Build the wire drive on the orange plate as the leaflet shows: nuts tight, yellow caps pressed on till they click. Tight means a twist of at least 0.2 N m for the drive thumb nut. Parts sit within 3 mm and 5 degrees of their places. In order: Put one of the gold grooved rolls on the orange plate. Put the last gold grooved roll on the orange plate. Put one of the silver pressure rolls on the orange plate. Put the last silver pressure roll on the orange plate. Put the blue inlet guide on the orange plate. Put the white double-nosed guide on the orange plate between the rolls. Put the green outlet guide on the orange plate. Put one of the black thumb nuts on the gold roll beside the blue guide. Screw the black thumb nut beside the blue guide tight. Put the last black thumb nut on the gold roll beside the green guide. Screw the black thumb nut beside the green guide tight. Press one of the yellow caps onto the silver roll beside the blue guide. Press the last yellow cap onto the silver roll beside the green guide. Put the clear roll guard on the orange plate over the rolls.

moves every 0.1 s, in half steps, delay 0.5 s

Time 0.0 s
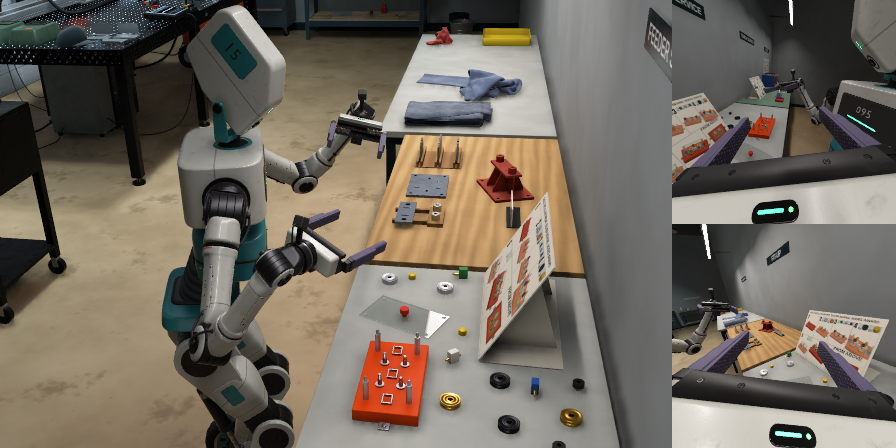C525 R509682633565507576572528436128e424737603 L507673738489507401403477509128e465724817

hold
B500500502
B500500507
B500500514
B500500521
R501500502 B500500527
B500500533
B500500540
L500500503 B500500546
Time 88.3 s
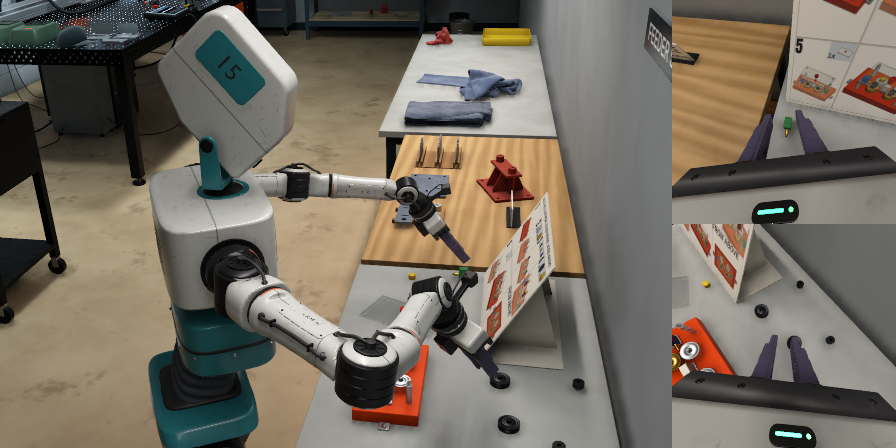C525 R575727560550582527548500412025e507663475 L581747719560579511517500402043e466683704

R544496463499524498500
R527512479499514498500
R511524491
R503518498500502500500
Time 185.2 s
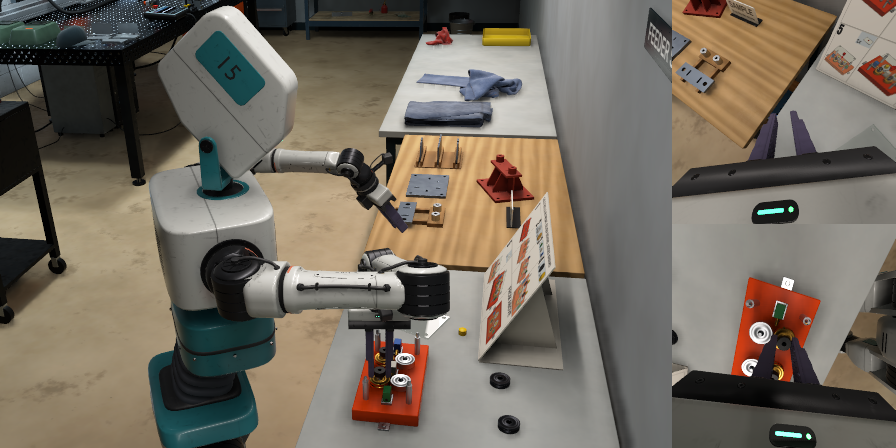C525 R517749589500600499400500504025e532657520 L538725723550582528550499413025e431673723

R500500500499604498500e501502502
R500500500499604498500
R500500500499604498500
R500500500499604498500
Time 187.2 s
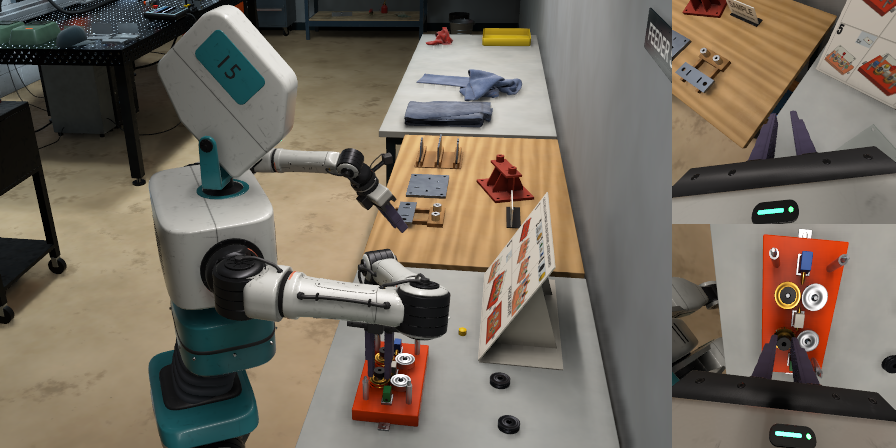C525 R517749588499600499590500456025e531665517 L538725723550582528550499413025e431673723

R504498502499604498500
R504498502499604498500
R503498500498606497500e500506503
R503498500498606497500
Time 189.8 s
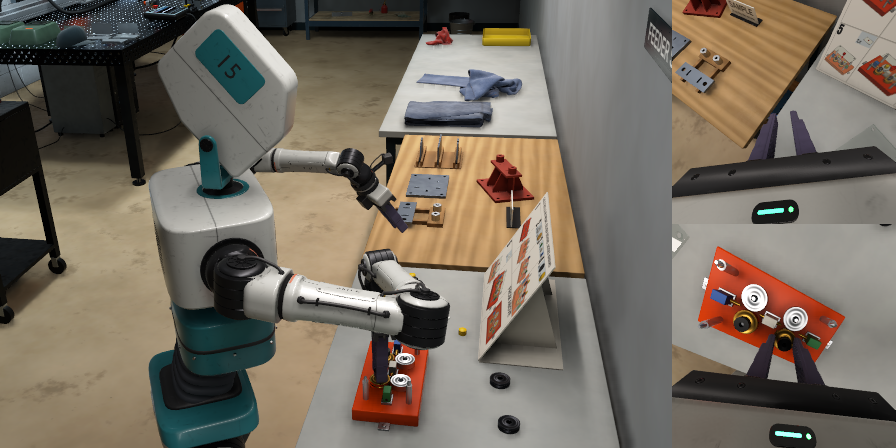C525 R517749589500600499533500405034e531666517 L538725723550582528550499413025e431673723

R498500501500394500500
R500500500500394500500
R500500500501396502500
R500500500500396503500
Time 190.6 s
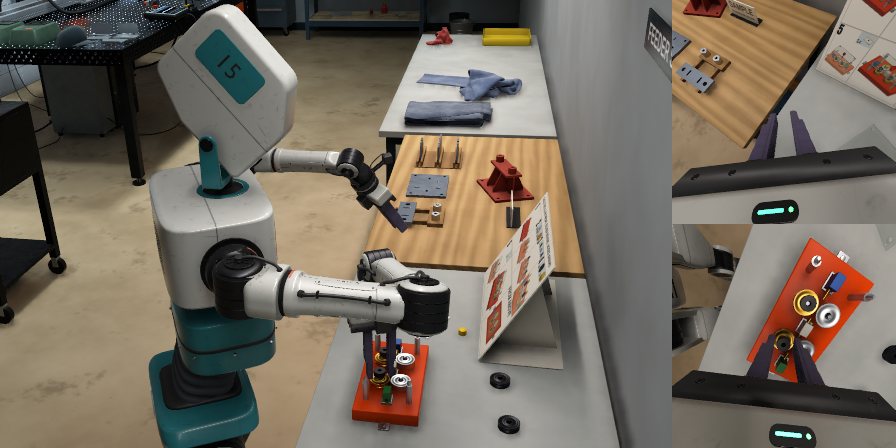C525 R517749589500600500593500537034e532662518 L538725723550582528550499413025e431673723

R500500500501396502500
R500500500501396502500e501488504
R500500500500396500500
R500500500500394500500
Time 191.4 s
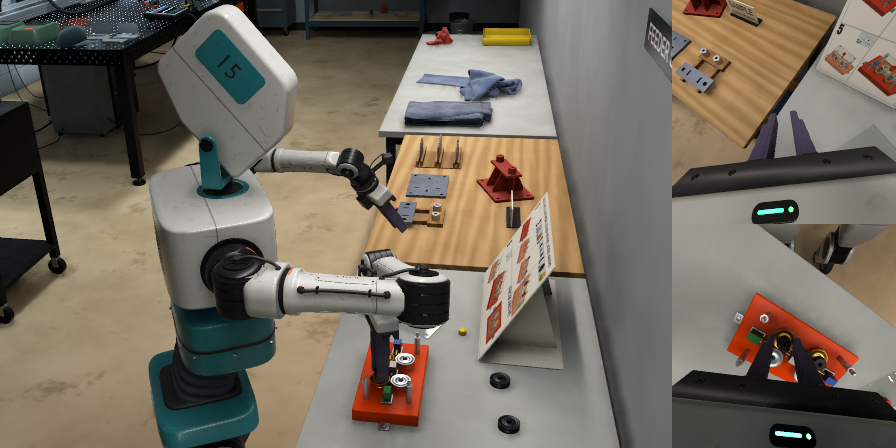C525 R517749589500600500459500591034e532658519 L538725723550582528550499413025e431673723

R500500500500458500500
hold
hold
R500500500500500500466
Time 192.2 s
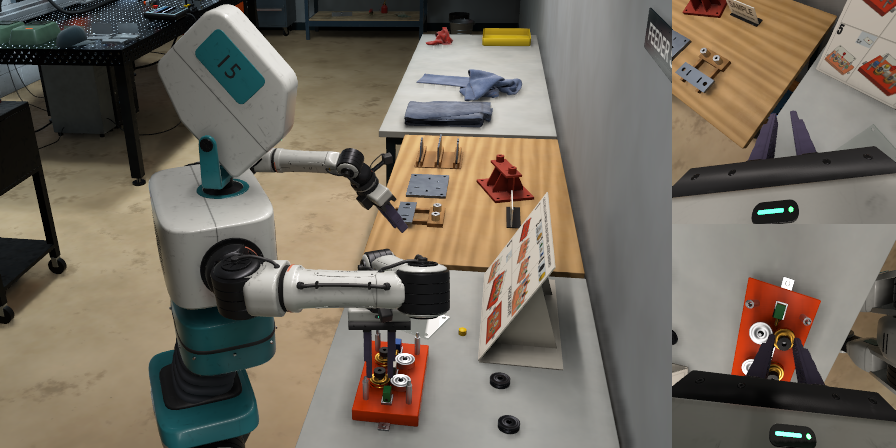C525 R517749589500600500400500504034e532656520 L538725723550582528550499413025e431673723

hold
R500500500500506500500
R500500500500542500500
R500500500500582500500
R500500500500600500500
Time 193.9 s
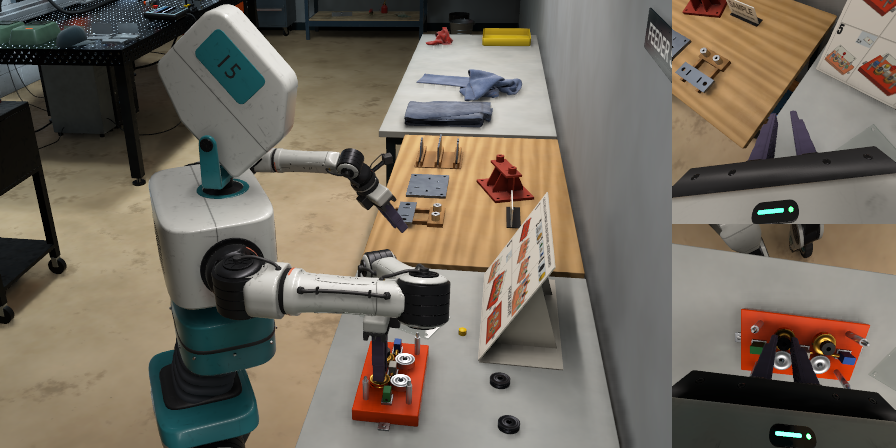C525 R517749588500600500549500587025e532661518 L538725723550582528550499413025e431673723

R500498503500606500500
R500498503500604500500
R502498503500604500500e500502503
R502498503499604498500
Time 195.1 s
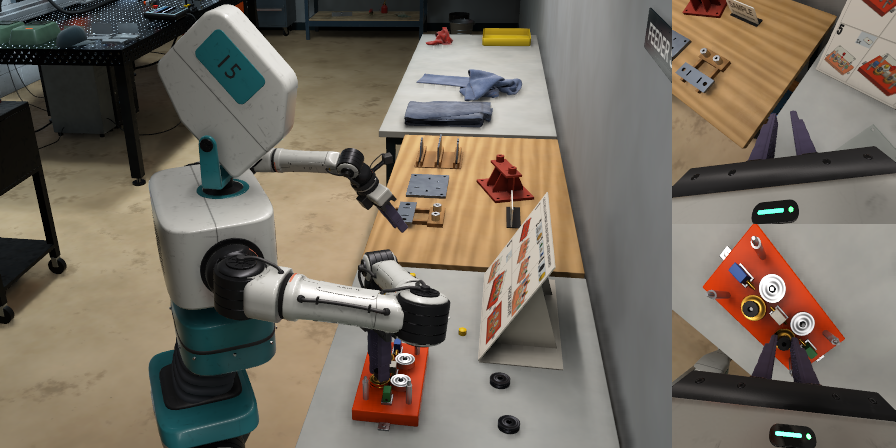C525 R516749589499600500530500404025e531668516 L538725723550582528550499413025e431673723

R503498500499600498500
R503498500497564500500
R503498500497522500500
hold
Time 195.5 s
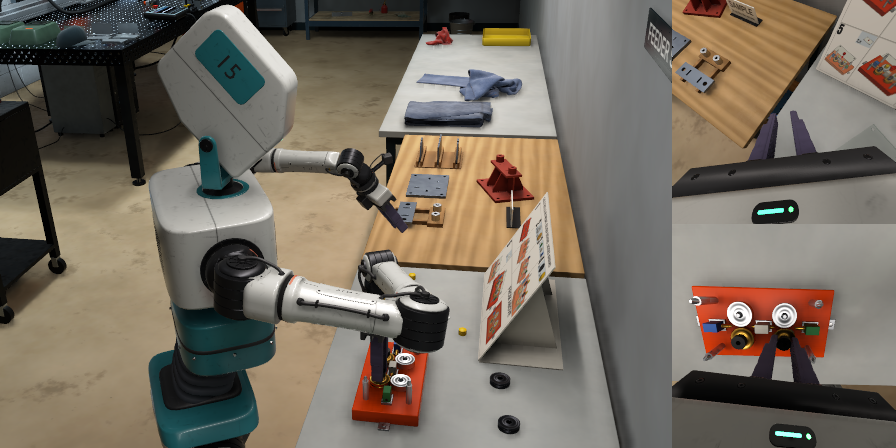C525 R516749589499600500451500413025e530670515 L538725723550582528550499413025e431673723

hold
R503498500499500498515
R503498500499500498509
hold
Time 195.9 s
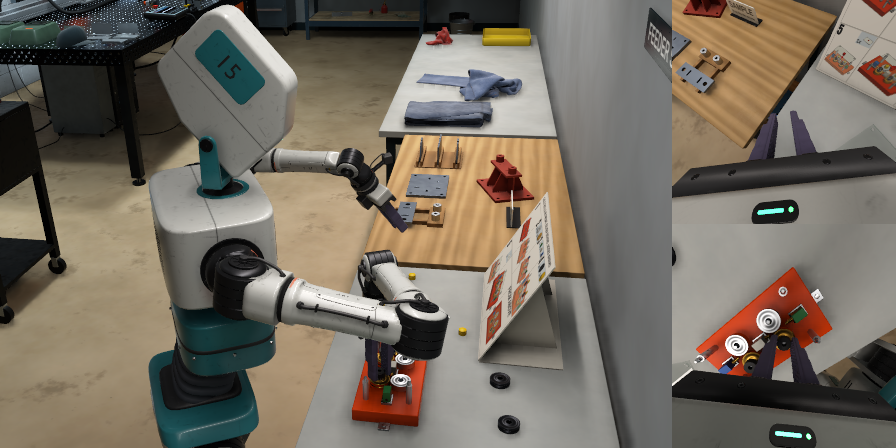C525 R517749589500600500416500446025e530672515 L538725723550582528550499413025e431673723

hold
R500500500
hold
R499500498500480500500
R500500500501438502500e501486504
R500500500500406503500
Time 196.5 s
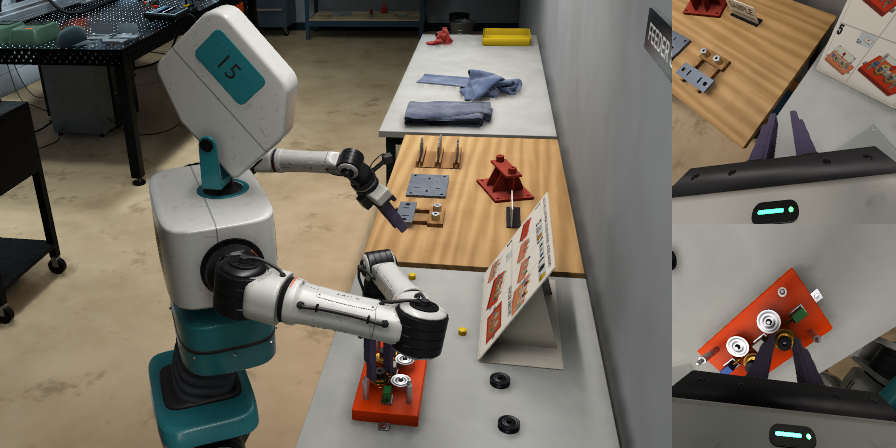C525 R517749589500600500416500446034e530672516 L538725723550582528550499413025e431673723

R500500500500398500500
R500500500500398500500
R500500500500396500500
R498500501501396502500e502482503
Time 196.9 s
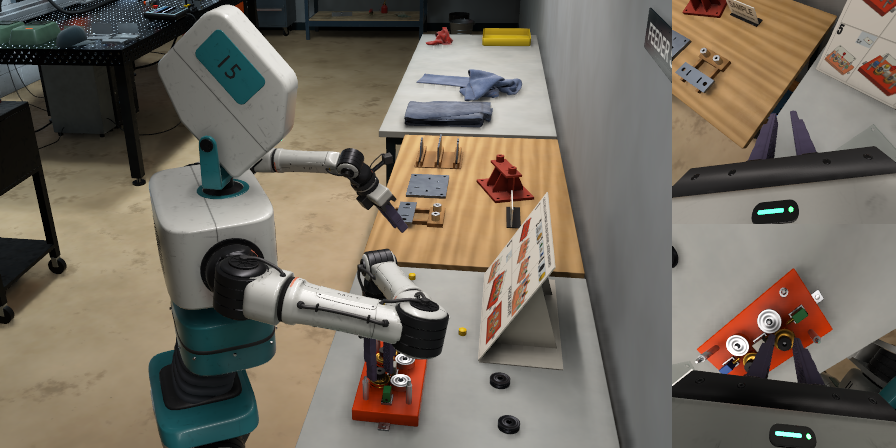C525 R517749589500600500424500436034e530671516 L538725723550582528550499413025e431673723

R498500501501398502500
R500500500500398500500
R500500500500396500500
R502500499500396500500
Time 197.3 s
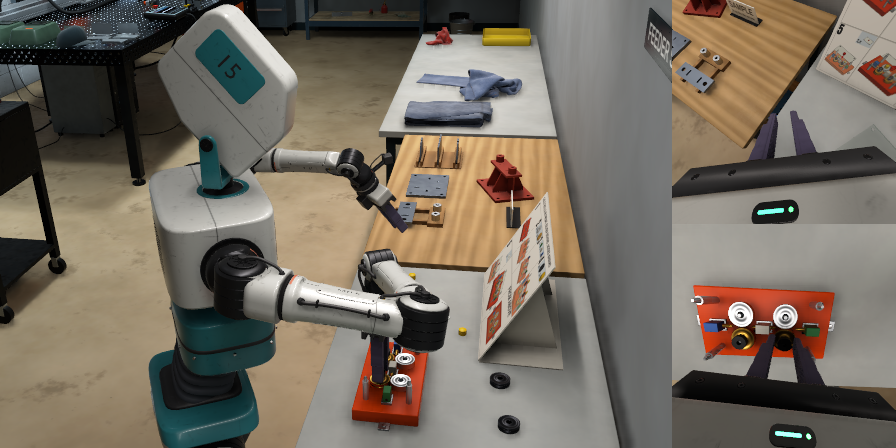C525 R517749589500600499502499400034e531669517 L538725723550582528550499413025e431673723

R502500499501398502500
R500500500501398502500e500486503
R500500500500398500500
R500500500500396500500
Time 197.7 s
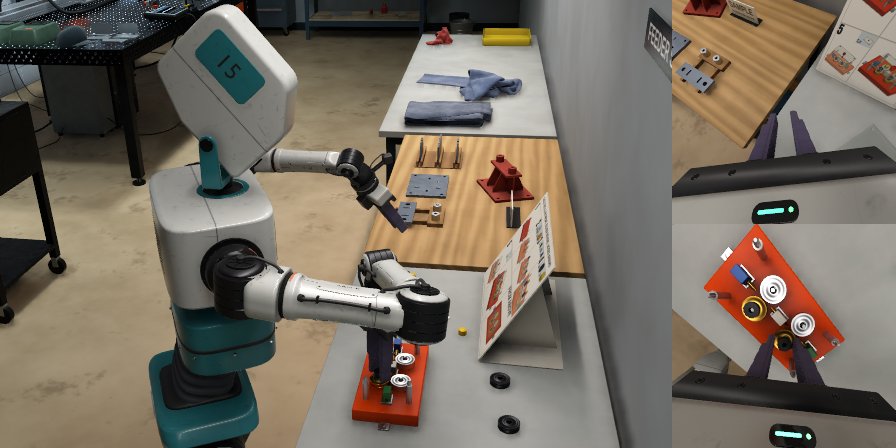C525 R517749589500600499565500424034e531666517 L538725723550582528550499413025e431673723

R497500500500396500500
R500500500500398500500
R500500500500398503500e501486504
R500500500500398503500
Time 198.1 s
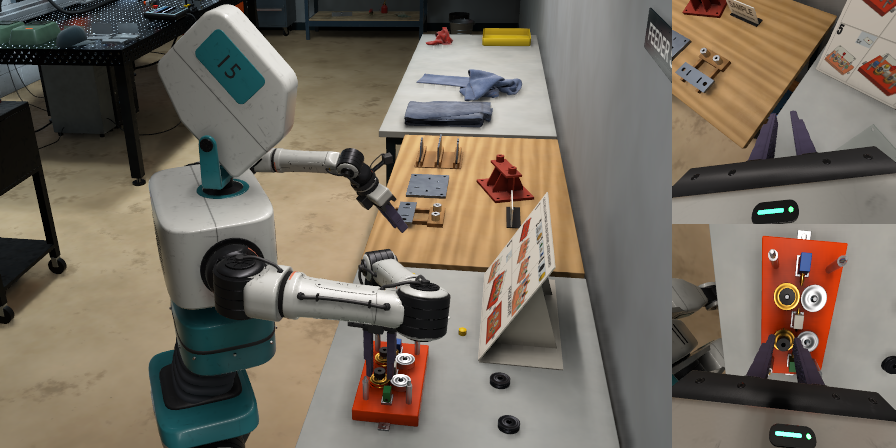C525 R517749589500600500600500494034e532663518 L538725723550582528550499413025e431673723

R500500500500396500500
R500500500500396500500
R500500500500398500500
R500500500500398500500e501488504
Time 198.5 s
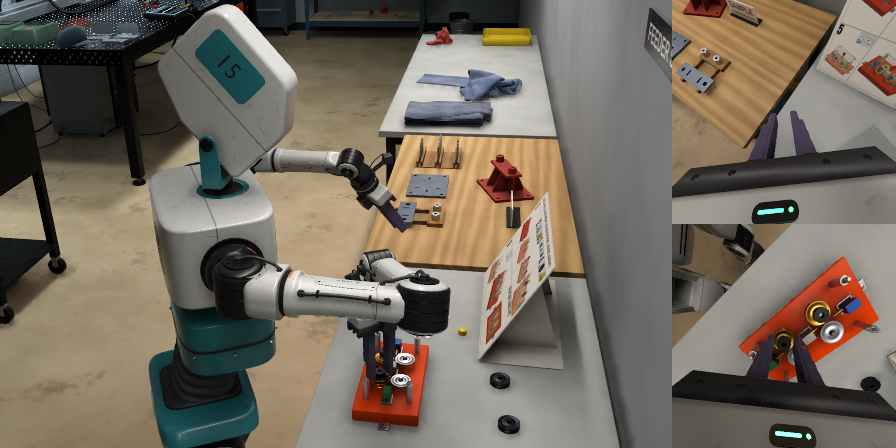C525 R517749589500600499567501574034e532661518 L538725723550582528550499413025e431673723

R500500500500396500500
R500500500500416500500
R500500500500458500500
hold
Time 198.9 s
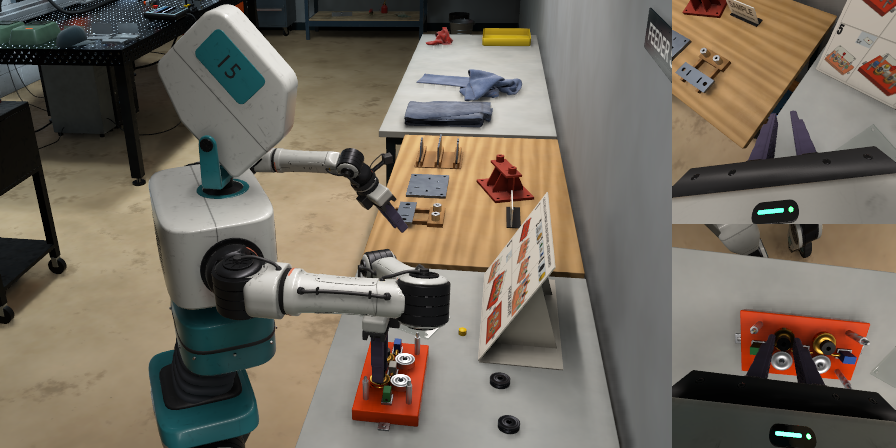C525 R517749589500600499504501600034e532660519 L538725723550582528550499413025e431673723

hold
R500500500500502500466
hold
hold
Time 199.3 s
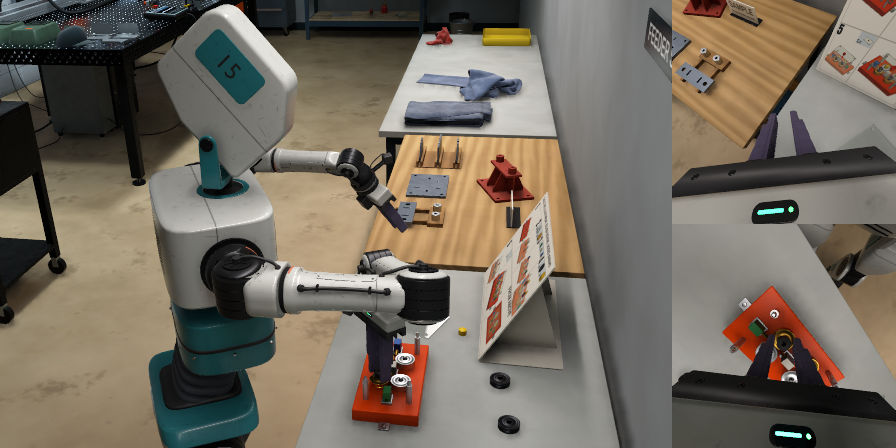C525 R517749589500600500441500581034e532658519 L538725723550582528550499413025e431673723

hold
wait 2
R500500500500504500500
R500500500500536500500
R500500500500574500500
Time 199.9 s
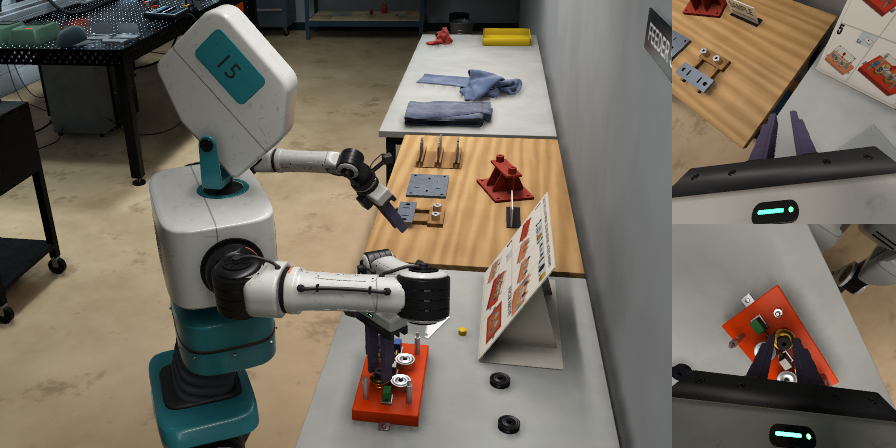C525 R517749589500600500440501580025e532658519 L538725723550582528550499413025e431673723

R500500500500592500500e500502500
R500500500500596500500
R498500501500596500500
R498500501500596500500
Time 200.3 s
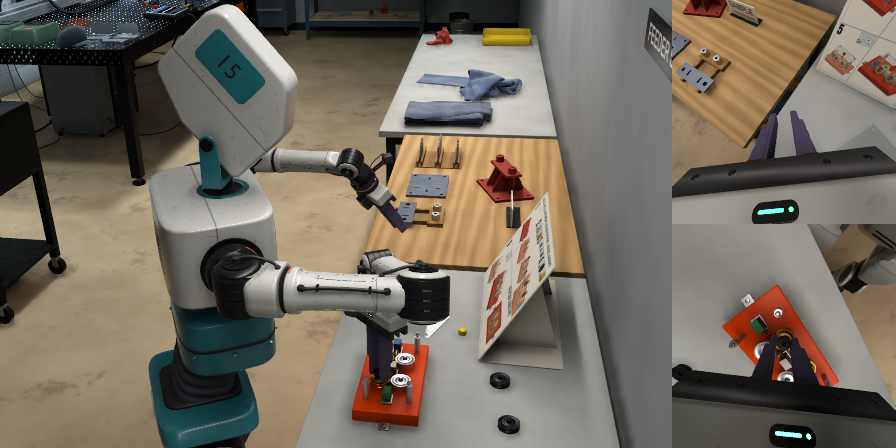C525 R517749589500600499444501583024e532659519 L538725723550582528550499413025e431673723

R500500503500596500500
R500500503500594500500e500504500
R500500503500594500500
R500500503499596498500
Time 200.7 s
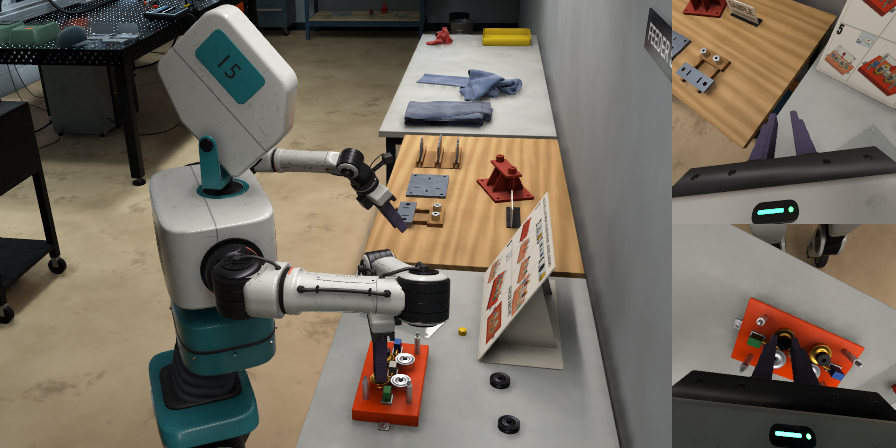C525 R517749589500600499511501599024e532660519 L538725723550582528550499413025e431673723

R500500503499596498500
R500500503500596500500
R500500503502596499500e499506498
R501500502502594499500
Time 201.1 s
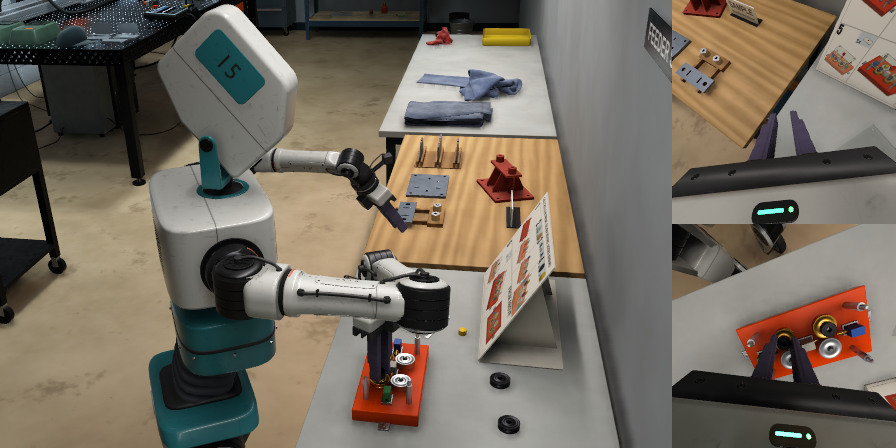C525 R517749588500600500575501566024e532662518 L538725723550582528550499413025e431673723

R502500503502582499500
R501500502500570500500
R501500502500564500500
R500500500500564500500
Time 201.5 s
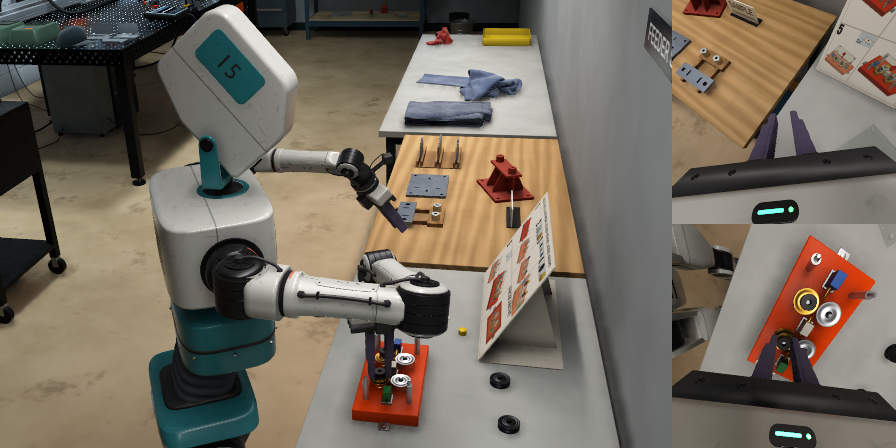C525 R517749588500600499600500498024e532664518 L538725723550582528550499413025e431673723

R500500500500564500500e500498500
R500498500499564498500
R500500500499564498500
R500500500500564500500
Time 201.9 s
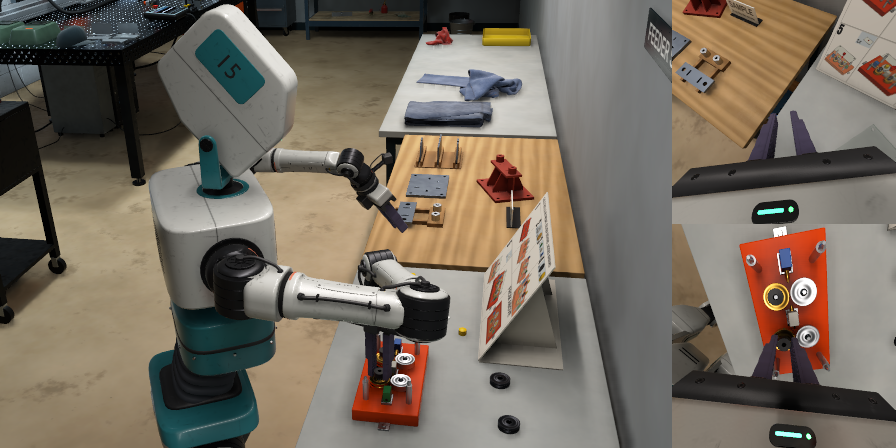C525 R517749589500600499578500438024e531666517 L538725723550582528550499413025e431673723

R498500501500550500500
R500500500500534500500
R498500501500524500500
R498500501500522500500
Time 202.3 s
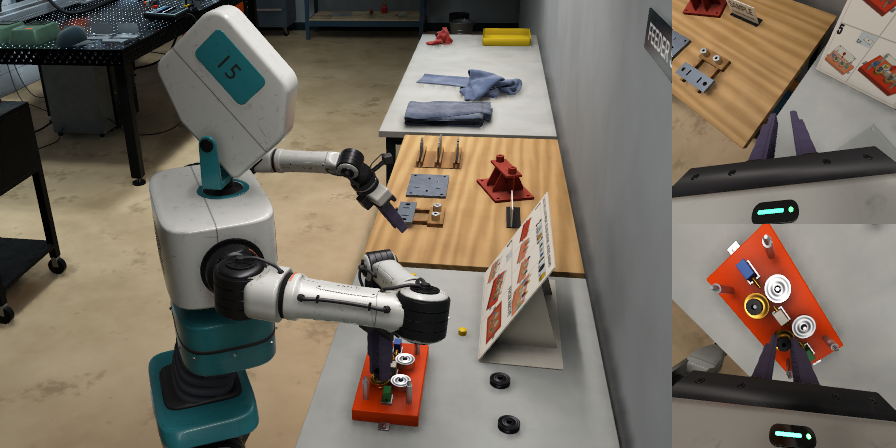C525 R517749589500600499547499412025e531666517 L538725723550582528550499413025e431673723

R498500501500522500500
R498500501500520500500
R498500501500512500500
hold
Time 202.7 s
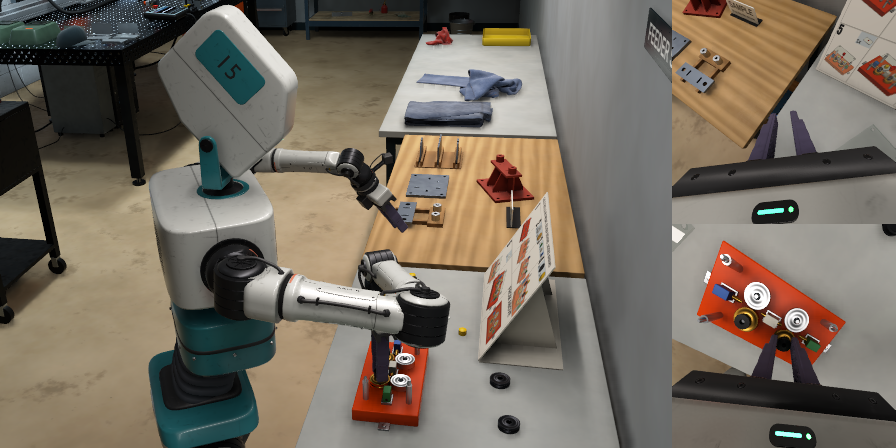C525 R517749589500600499514500401025e531668516 L538725723550582528550499413025e431673723

hold
hold
hold
R501500502500522500500
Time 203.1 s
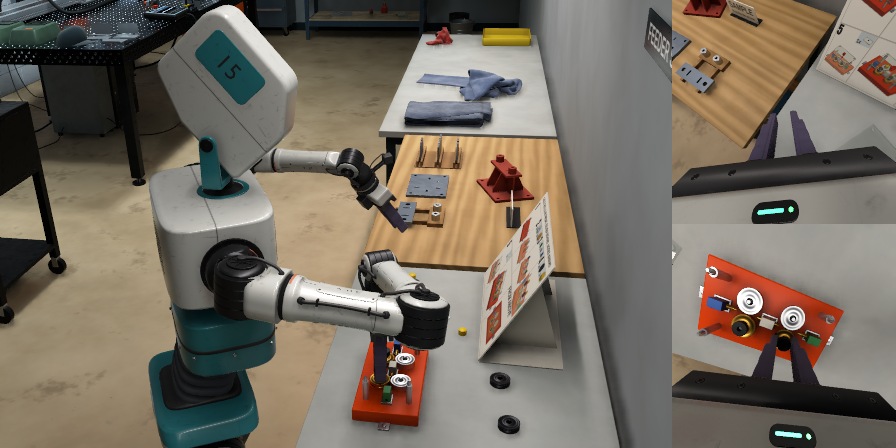C525 R517749589500600500501500400024e531668516 L538725723550582528550499413025e431673723

R501500502500544500500
R501500502500554500500
R501500502500556500500
R501500502499556498500
R501500502499554498500e500500503
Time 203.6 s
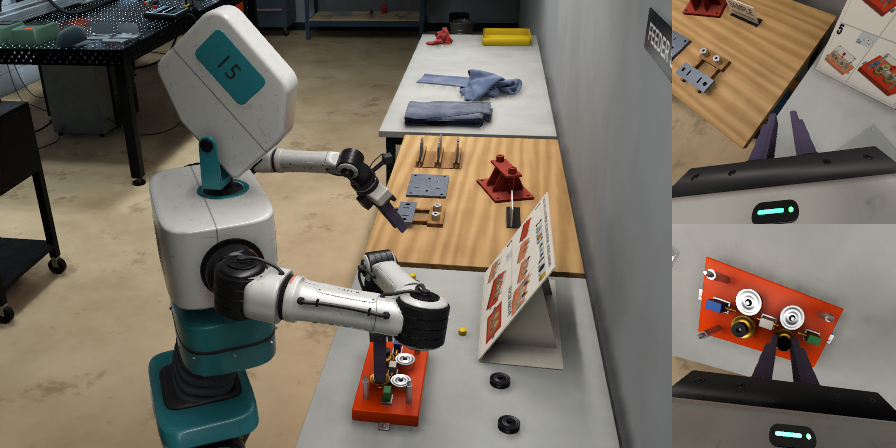C525 R517749589500600499490499400024e531669516 L538725723550582528550499413025e431673723

R500500503500552500500
R501500502500548500500
R501500502500532500500
hold
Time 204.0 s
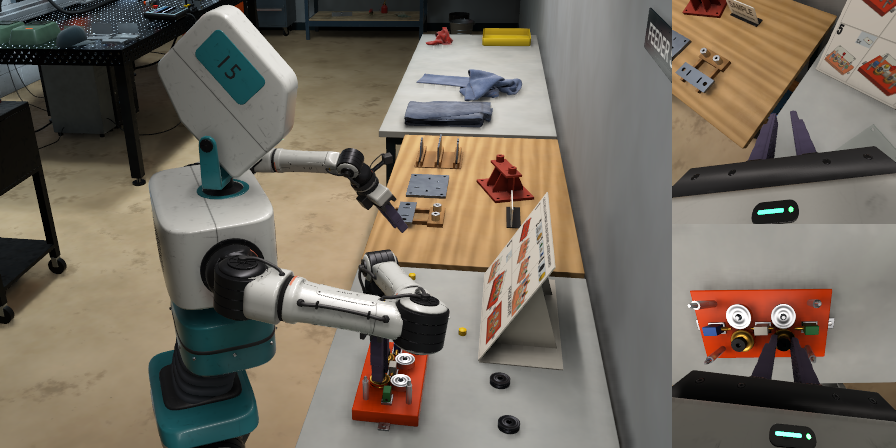C525 R517749589500600499456499410025e531670516 L538725723550582528550499413025e431673723

hold
hold
hold
R501500502500504500515
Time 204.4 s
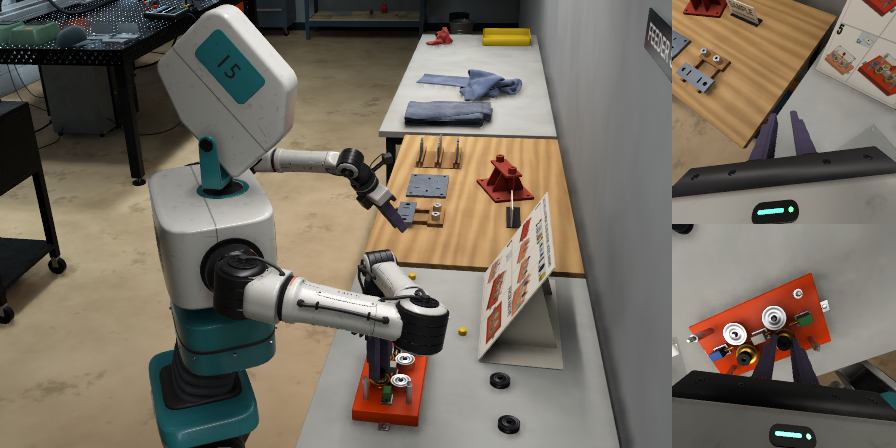C525 R517749589499600499431499428024e530671516 L538725723550582528550499413025e431673723

R501500502500502500510
hold
hold
hold
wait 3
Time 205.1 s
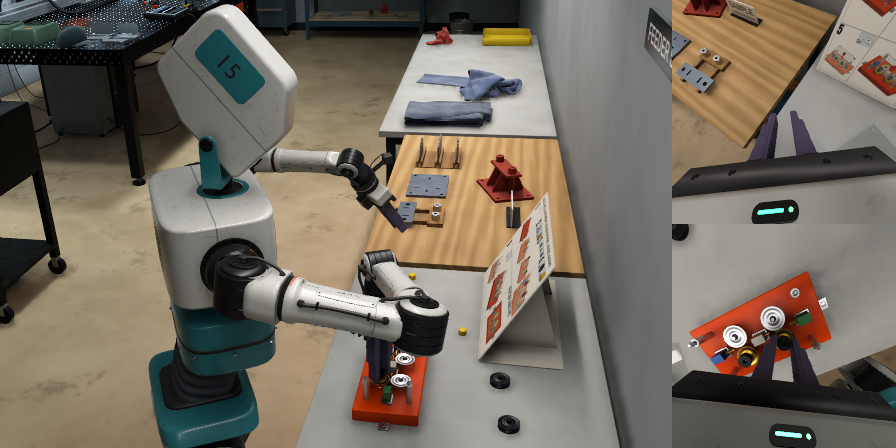C525 R517749589499600499430499429024e530671516 L538725723550582528550499413025e431673723

R502478496499498498500 L506522495500500500513
R507454492499496498500 L515548490
R530448479498490494500 L522570486501500502500
R555454467496482488500 L522580483500500503500
R574468455495476484500 L520572484
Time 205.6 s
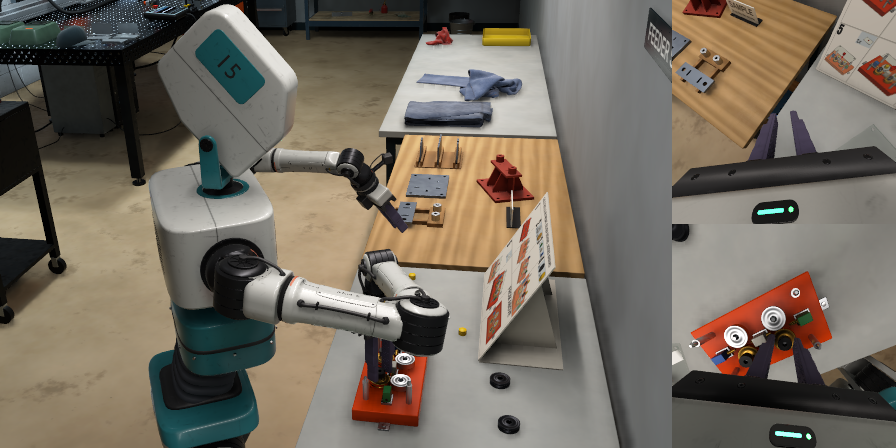C525 R517749589499600499429499429034e530671516 L538725723550582528550499413025e431673723

R588480447494474482500 L517556489500502500500
R594486444492472481500e483476452 L509536493
R592486446492472481500 L505520496
R590484447494472479500 L503510498
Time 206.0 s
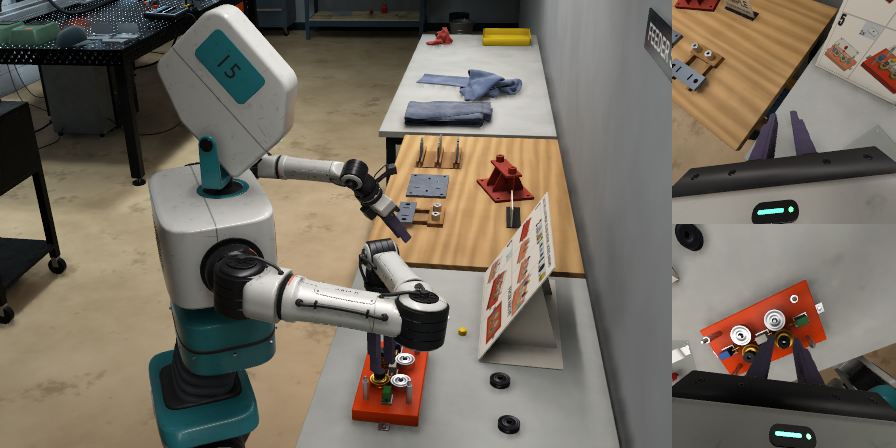C525 R522740586504600498434501425034e530665512 L541737721549582528550500413025e436678721

R592484446493472478500
R593484447493472478500
R593484447492472481500
R593484447492472481500
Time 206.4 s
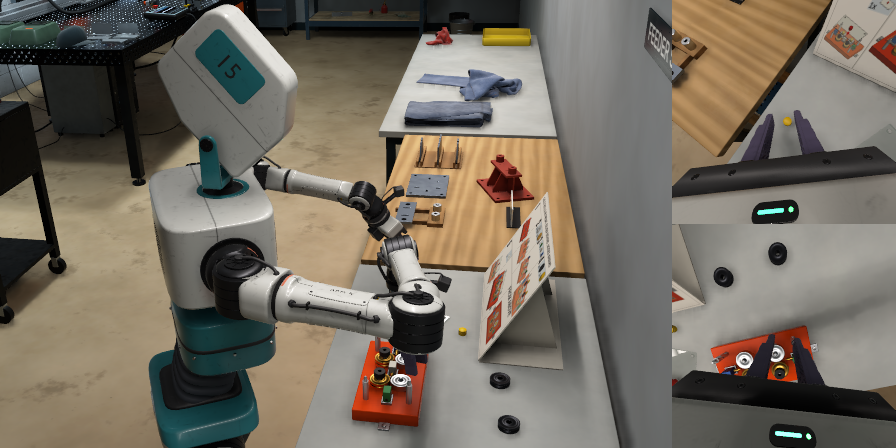C525 R543735573520598496454505412034e526660501 L544748719549583528549500413038e439682719

R592482448494472479500e473490463
R589482448493472478500
R589482451494472479500
R579486455495476481500
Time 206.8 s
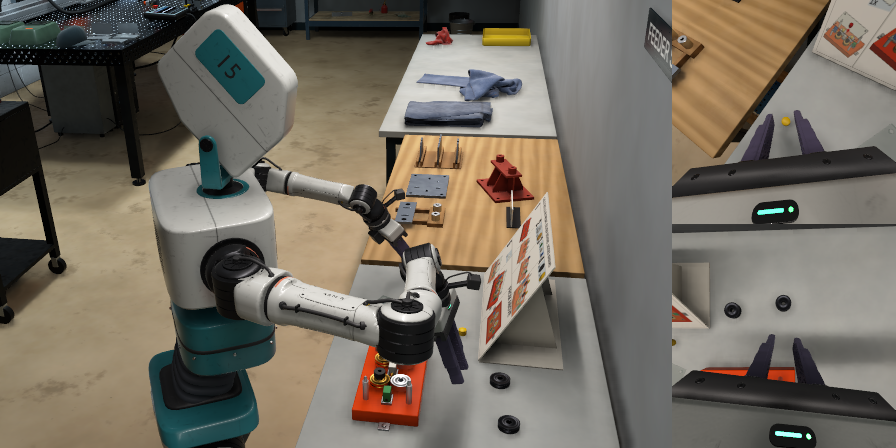C525 R562732562534594497472507404034e521659491 L545749719549583528549500413038e439683719

R566488464495480484500
R547490473496484488500
R532492483498490491500
R515496490499496496500
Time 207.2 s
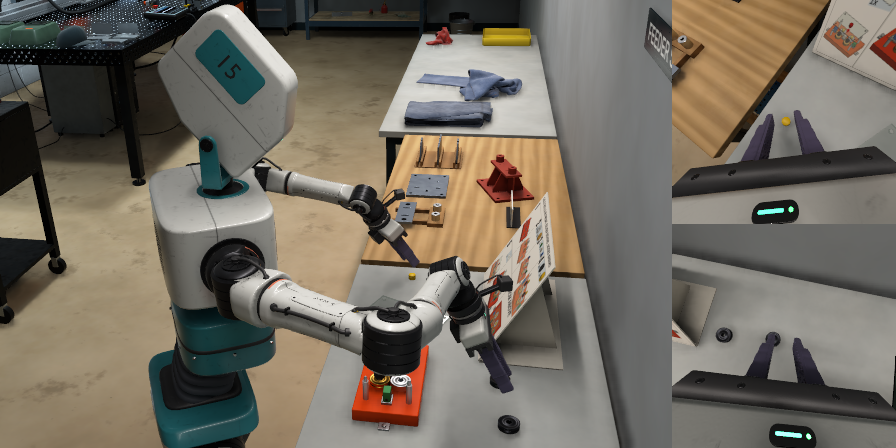C525 R585728549549587502497503400034e515658483 L544749719549583528549500413038e439683719

hold
R500500500
hold
hold
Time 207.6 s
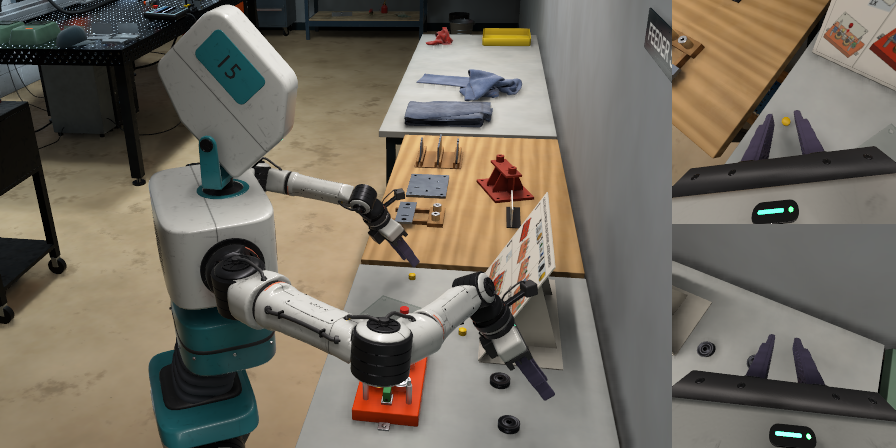C525 R595726543556582505509500400034e512659480 L545749719549583528549500413038e439683719

hold
L500502500
L500504500
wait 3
L504522499
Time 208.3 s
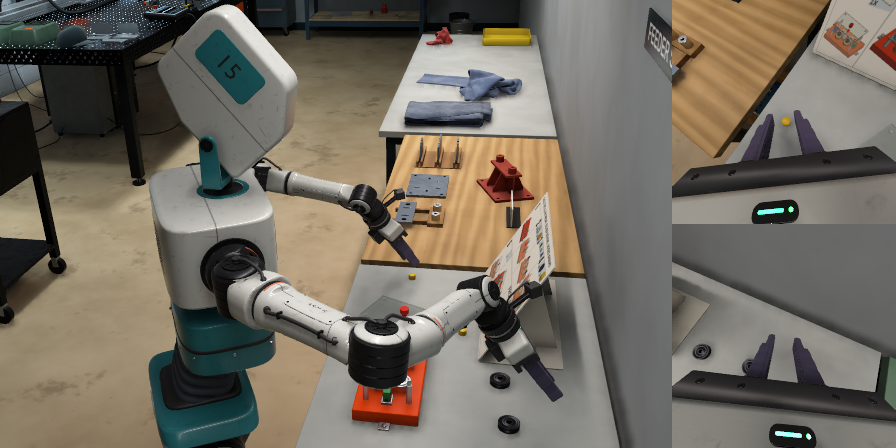C525 R597725542557582506510500401034e512659480 L545749719549583528549500413038e439683719

L508542501500500503500
L508548504
L509542505
L507530502e508506494
L503516500
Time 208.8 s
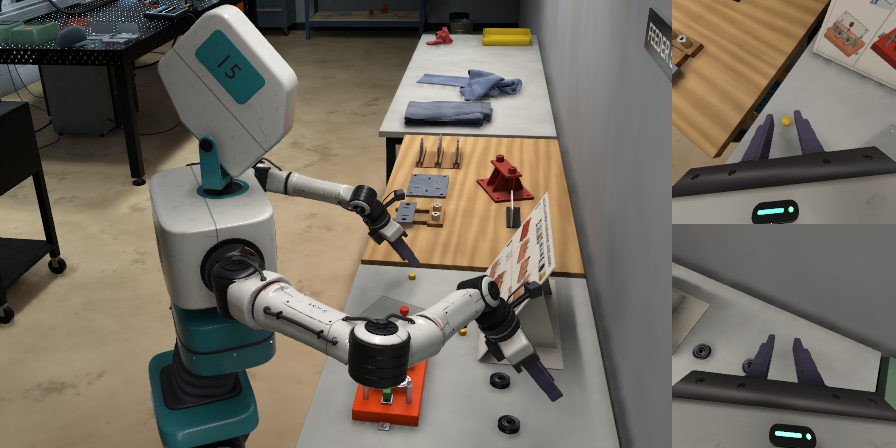C525 R597725542557582506510500401034e512659480 L545750719549583528549500413038e440684718

L501504502
L500502500
hold
hold
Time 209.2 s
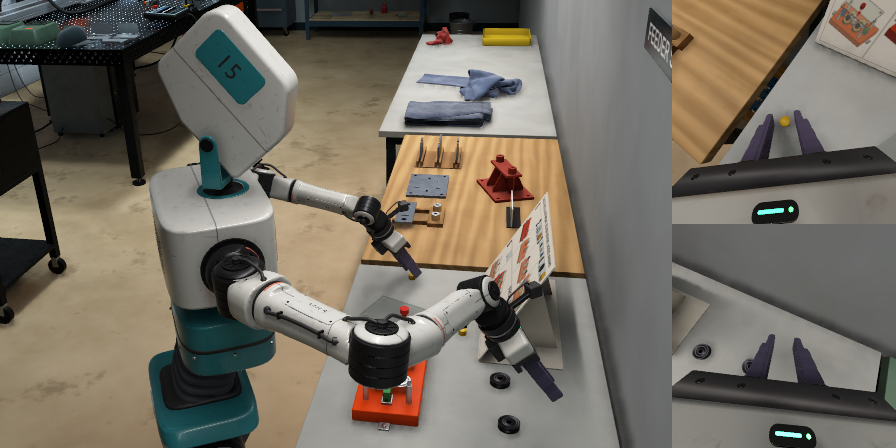C525 R597725542557582506510500401034e512659480 L547760719548583527549500413038e443687716

hold
L500500500500500500462
hold
hold
hold
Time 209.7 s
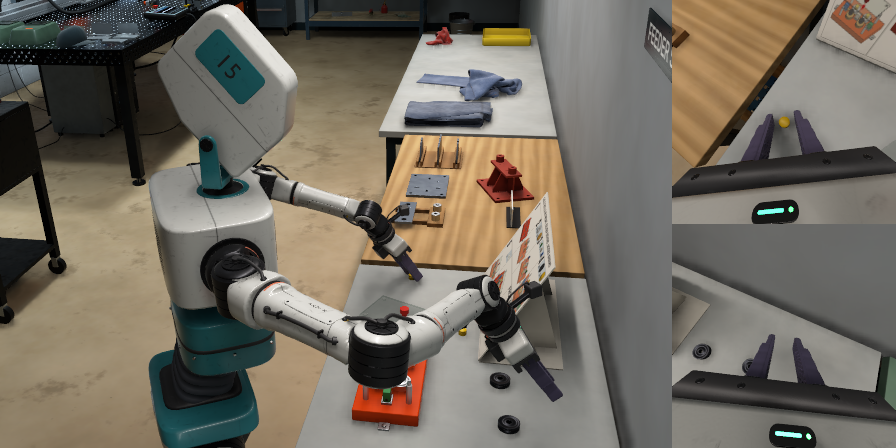C525 R597725542557582506510500401034e512659480 L547761720548583528549500413038e443687716

hold
hold
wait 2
L499478493
L498458481500502500500
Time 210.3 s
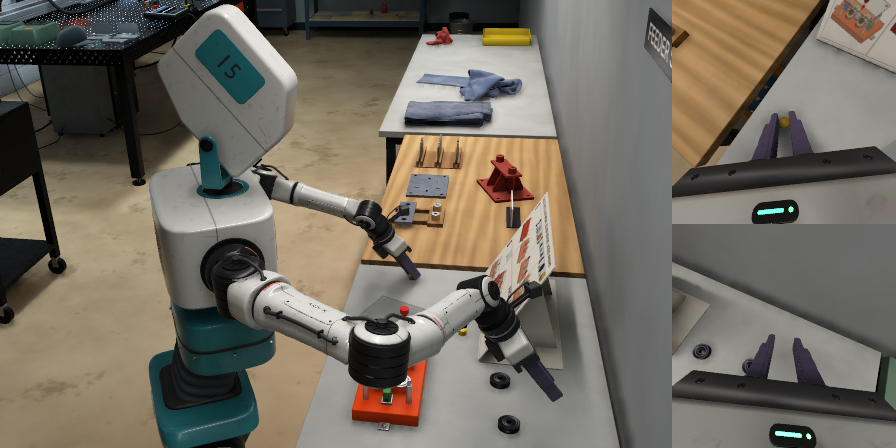C525 R597725542557582506510500401034e512659480 L547761720548583528549500413019e443687716

L494458454500506500500
L490470426500510500500
L490476409500512500500
L489480399500514500500
L489480395500514500500e519502492
L487480396498514501500e525500490
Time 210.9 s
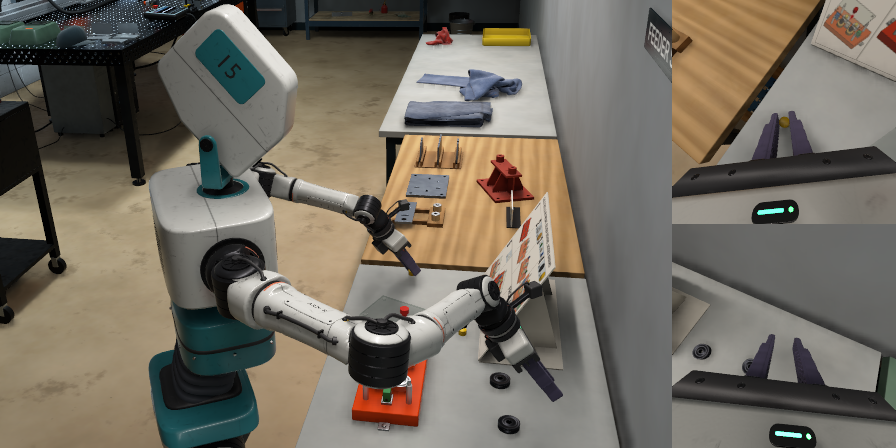C525 R597725542557582506510500401034e512659480 L546754714549583526547500412019e442685717

L487480396498514501500
L488480397500514500500
L490480396500514500500
L489478395500514500500
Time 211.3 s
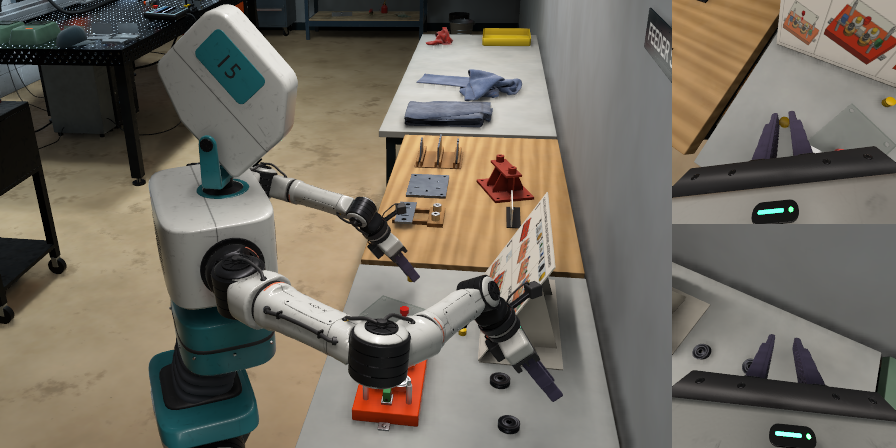C525 R597726542557582506510500401034e512659480 L544749692552583522538501407019e445686716

L487478396500514500500
L487480396498514501500e550504463
L487480396498514501500
L487480396500514500500
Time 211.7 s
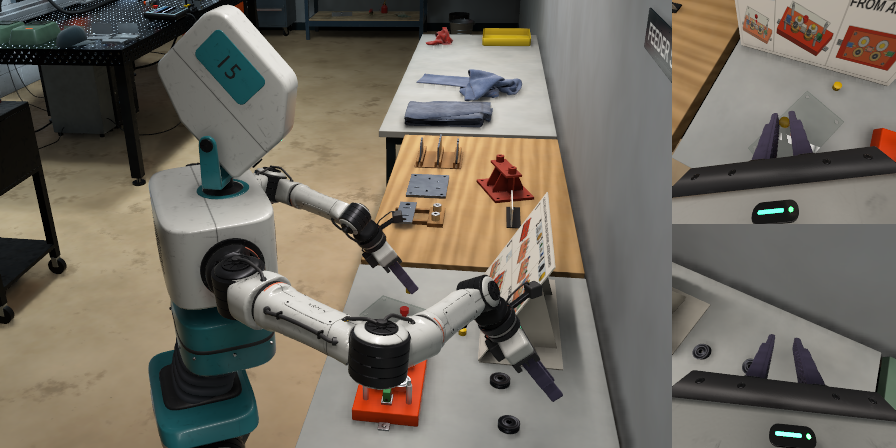C525 R597725542557582506510500401034e512659480 L541744669554583516528500404019e452688712

L487480396500514500500
L487478396500514500500
L487480396498514501500
L489484399498514501500
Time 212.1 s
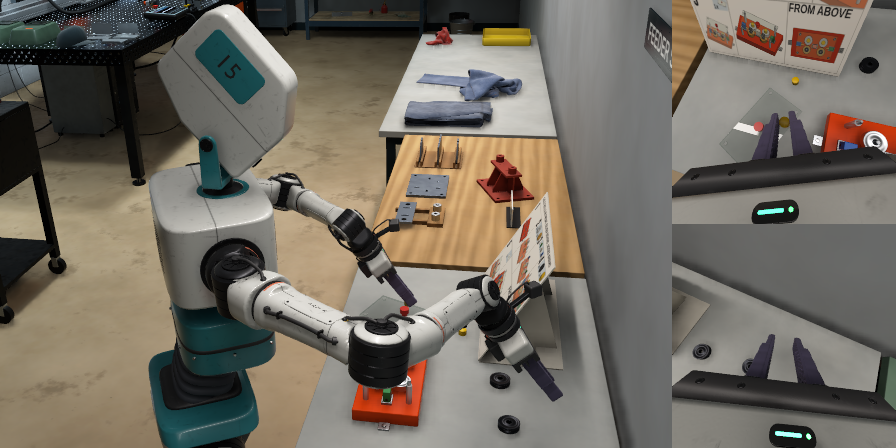C525 R597725542557582506510500401034e512659480 L538739646555583510517500401019e463689703

L491504411500514500500
L492528428500512500500
L494542457
L496544482
